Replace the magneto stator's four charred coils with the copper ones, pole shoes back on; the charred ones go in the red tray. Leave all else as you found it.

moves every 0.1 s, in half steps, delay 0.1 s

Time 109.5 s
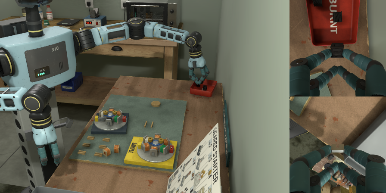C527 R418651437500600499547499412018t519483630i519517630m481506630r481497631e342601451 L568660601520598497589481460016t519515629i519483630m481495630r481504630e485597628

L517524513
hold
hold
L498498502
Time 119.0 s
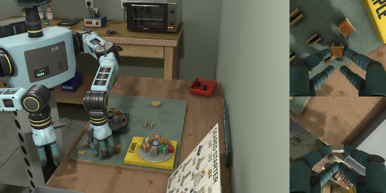C527 R417651437500600500547500412018t519483630i519517630m481506630r481497631e342601451 L454672473500600500571500429023t519519631i519479631m481486631r481512631e455603549

Lm500499500r500495500
Lr500495500
Lt500489496i500515495m500514494r500486493
Rt499529485i501456465 Lt500497500i500502500m500502500r500498500
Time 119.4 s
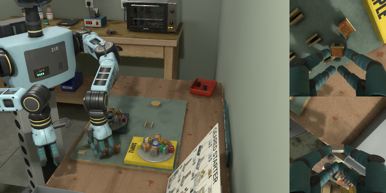C527 R417651437500600500547500412018t519483630i519517630m481506630r481497631e342601451 L454672473500600500571500429023t519519631i519479631m481488631r481506631e455603549

Lt499500500i500499501m500503501
Lt500501500m500502501
Li500499500m500504500
Lm500505500
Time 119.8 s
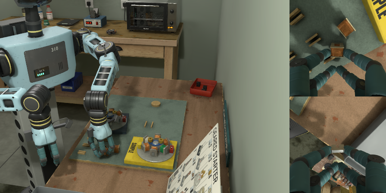C527 R417651437500600500547500412018t518483630i519517630m481506630r481497631e342601451 L454672473500600500571500429022t518518631i519479631m481490631r481505631e455603549

Lt500493498i500511497m500510496r500490495
Lt500481492i500530487m500526484r500473483
Lt500472484i500543473m500538468r500460466
Lt500470482i500544469m500540464r500459462
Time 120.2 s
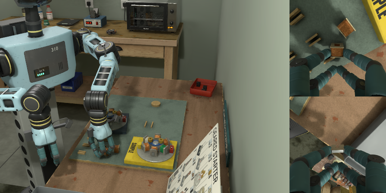C527 R417651437500600500547500412018t518483630i519517630m481506630r481497631e342601451 L454672473500600500571500429018t519516630i519482631m481493631r481504631e455603549

Li500544468m500540464
hold
L500490504t500472484
L498470504
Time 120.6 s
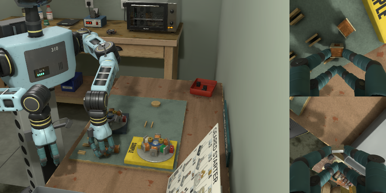C527 R417651437500600500547500412018t518483630i519517630m481506630r481497631e342601451 L454672473500600500571500429016t519514629i519482631m481494630r481503630e455603549

L498440506
L497402510
L486388529500504500500
L465404572500514500500
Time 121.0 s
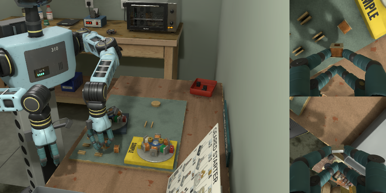C527 R417651437500600500547500412018t518483630i519517630m481506630r481497631e342601451 L453661473501600500571500429016t519514629i519482631m481494630r481503630e456598550

L443440616500522502500
L430470649500528502500
L424488661502530502500e568454596
L421498664502530502500e552460589
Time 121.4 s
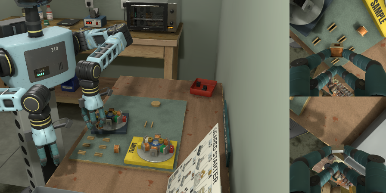C527 R417651437500600500547500412018t518483630i519517630m481506630r481497631e342601451 L444651492501600499561498421016t519514629i519482631m481494630r481503630e468587562

L430514649504526502500e541478573
L455548615504520502500e533504552
L483572577504512502500
L503576544
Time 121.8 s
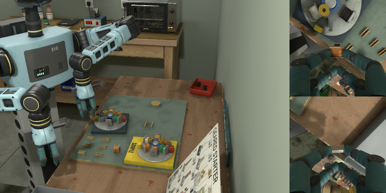C527 R417651437500600500547500412018t518483630i519517630m481506630r481497631e342601451 L434657516501600499549499413016t519514629i519482631m481494630r481503630e477583577

L507558522
L505532512
hold
L500502504
